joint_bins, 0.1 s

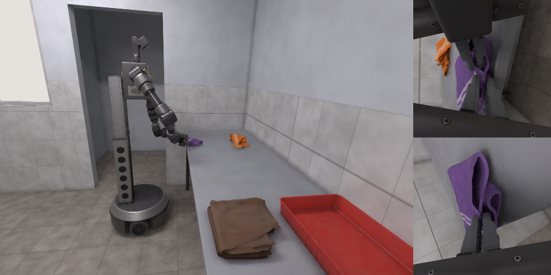R joints 37 29 -110 79 30 -9 -35, 470 -74 30, 58 66 -47, -31 -35 -88, 5. L joints 14 0 -91 60 59 -25 -54, 442 -41 25, 89 -22 -40, -39 10 -92, 10. Torso joints 935. Base. Camera 186 -1798 638, 25 92 -30, 97 -24 4

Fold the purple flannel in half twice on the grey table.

128 128 128 128 128 128 128 4 128 128 128 128 128 128 128 11 128 128 128 128
